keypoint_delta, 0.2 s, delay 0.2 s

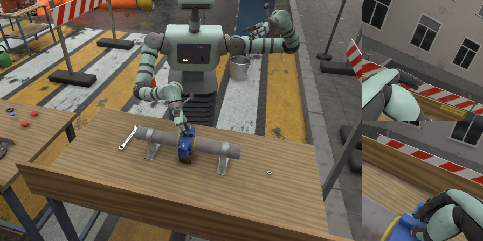R 28 788 922, 43 89 -16, -26 -5 -96, 9, tips 12 28 104, 19 50 105, 6 50 105. L 295 410 1155, -96 28 -8, -5 10 99, 81, tips 13 10 103, 18 -89 104, 3 -89 105. Base. Camera 1760, 0 61 79, 100 0 0

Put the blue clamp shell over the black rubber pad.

R501502500497501492501502509t502512496i500495498m499494497 L500500500 B500500500
